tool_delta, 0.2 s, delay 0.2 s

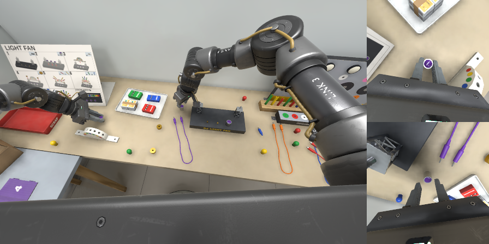R -7 590 492, -18 97 19, -73 0 -68, 34. L -423 616 417, 47 86 20, 39 0 -92, 21. Base. Camera 640, 0 84 54, 100 0 0

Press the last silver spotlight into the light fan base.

R502501511500500501500 L499499501500500500479
